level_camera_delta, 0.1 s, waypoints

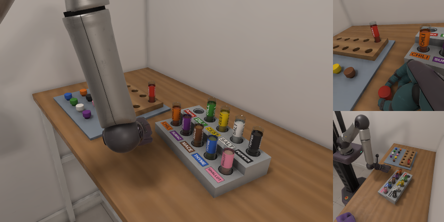R -115 414 600, -50 70 51, 71 0 70, 14, tips 16 25 125, 15 63 126, 7 45 63, -10 43 56, -22 42 51. Base. Camera 435, 1 48 88, 100 -2 0

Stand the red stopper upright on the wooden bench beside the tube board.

R500500500499500501513t500489500i500513499m500500502r500499502l501499501 B500500500
